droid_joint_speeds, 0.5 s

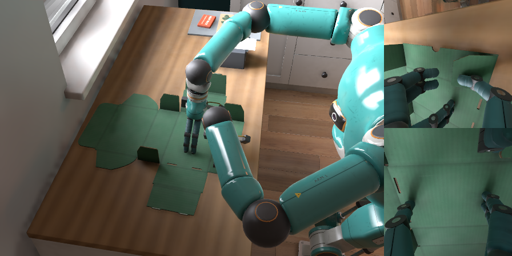R joints 113 36 -79 80 88 -83 -18, 557 -7 17, 5 0 -100, 6 100 1, 126, tips 0 -74 146, 12 73 147, -12 73 146. L joints 92 63 -61 112 94 -69 -25, 467 65 29, -3 -42 -91, 4 91 -42, 31, tips 0 25 130, 12 -23 131, -12 -24 130. Torso joints 366. Base. Camera 402 896 951, 13 -70 -71, -99 -17 -1

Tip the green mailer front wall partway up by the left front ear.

[0.00, 0.00, 0.00, 0.00, 0.00, 0.00, 0.00, 0.09, 0.000, -0.002, -0.001, 0.000, 0.000, 0.000, 0.000, 0.000, 0.000, 0.22, 0.16, 0.04, 0.02, 0.14, -0.39, 0.02, 0.76, 0.000, -0.002, -0.002, 0.000, 0.000, 0.000, 0.000, 0.000, 0.000, 0.000, 0.000, 0.000, 0.000]
